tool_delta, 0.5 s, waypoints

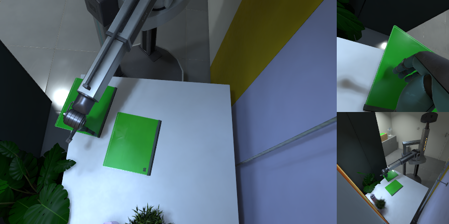R -282 1201 363, 43 90 -8, -75 41 53, 93, tips 15 -14 120, 21 99 120, 4 100 122, -12 100 119, -28 98 100. Camera 2030, 9 93 36, 100 -9 0

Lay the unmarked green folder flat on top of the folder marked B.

R486609452538485487476t500517502i500490503m500480500r500479500l500485506
